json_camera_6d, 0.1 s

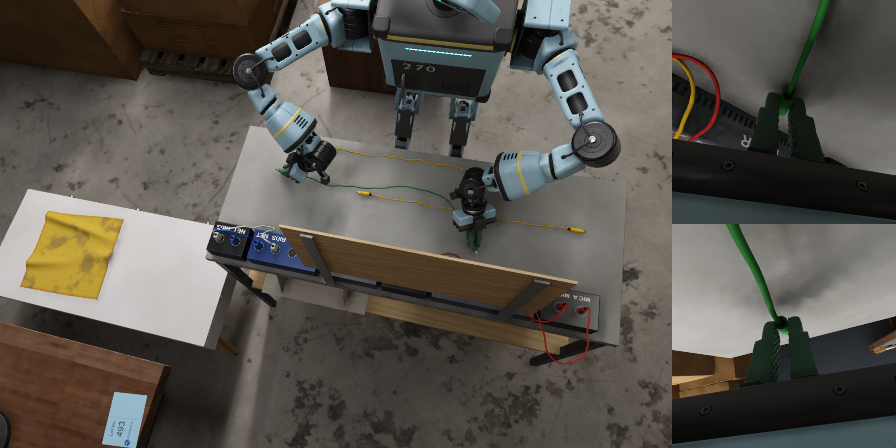R -166 -179 1606, -59 11 80, -31 89 -35, 10. L 412 58 1453, 16 81 56, 96 -26 11, 11. Base. Camera 1441, -11 -35 -93
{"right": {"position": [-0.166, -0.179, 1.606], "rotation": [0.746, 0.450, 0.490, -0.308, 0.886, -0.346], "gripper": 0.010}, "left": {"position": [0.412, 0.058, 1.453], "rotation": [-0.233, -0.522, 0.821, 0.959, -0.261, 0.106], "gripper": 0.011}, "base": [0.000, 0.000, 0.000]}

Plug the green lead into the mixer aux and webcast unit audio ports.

{"right": {"position": [-0.161, -0.181, 1.587], "rotation": [0.776, 0.503, 0.382, -0.368, 0.851, -0.373], "gripper": 0.000}, "left": {"position": [0.409, 0.053, 1.444], "rotation": [-0.388, -0.519, 0.762, 0.913, -0.331, 0.239], "gripper": 0.001}, "base": [0.000, 0.000, 0.000]}
